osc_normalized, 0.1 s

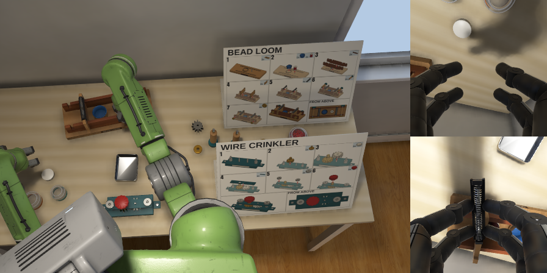R 589 -92 131, -2 0 -100, -19 98 0, 9, tips 19 -12 145, 18 13 144, -18 13 144, -18 -12 144. L 504 262 148, 33 5 -94, -18 98 -1, 39, tips 18 28 146, 18 -28 146, -18 -28 146, -18 28 146. Base. Camera -61 -158 1469, 36 -9 -93, -25 -97 0

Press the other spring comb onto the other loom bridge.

[0.113, 0.026, -0.003, 0.003, 0.001, -0.096, 1.00, 0.000, 0.000, 0.000, 0.000, 0.000, 0.000, 0.000, 0.000, 0.000, 0.000, 0.000, 0.000, 0.000, 0.000, 0.000, 0.000, 0.000, 0.000, 0.38, 0.000, 0.000, 0.000, 0.000, 0.000, 0.000, 0.000, 0.000, 0.000, 0.000, 0.000, 0.000, 0.000, 0.000, 0.000]
